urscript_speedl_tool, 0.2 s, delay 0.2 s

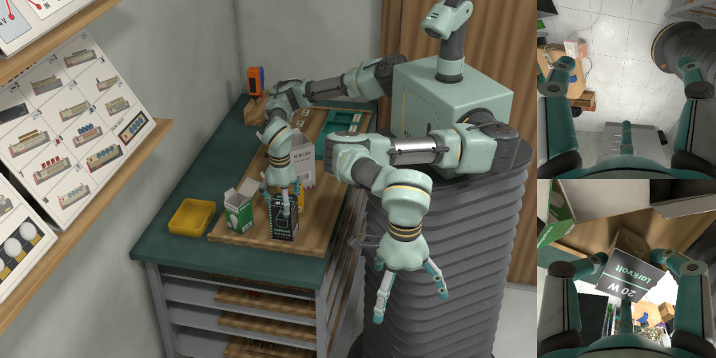R -28 1121 1496, 0 100 0, 94 0 -33, 70, tips 0 -38 146, 40 22 146, -40 22 146. L 201 885 879, 0 100 0, -37 0 93, 142, tips 0 82 147, 71 -41 147, -71 -41 147. Base. Camera 1241, -4 57 82, 100 6 0

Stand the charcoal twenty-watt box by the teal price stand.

speedl(in_tool([0.004, 0.001, -0.179, 0.00, 0.00, 0.00]), a=5) # right
rq_move(156) # right
set_thumb([0.000, 0.000, 0.000]) # right
set_index([0.002, 0.005, -0.001]) # right
set_middle([0.000, 0.000, 0.000]) # right
speedl(in_tool([0.000, 0.000, 0.000, 0.00, 0.00, 0.00]), a=5) # left
rq_move(0) # left
set_thumb([0.000, 0.000, 0.000]) # left
set_index([0.000, 0.000, 0.000]) # left
set_middle([0.000, 0.000, 0.000]) # left
set_base([0.000, 0.000, 0.00])
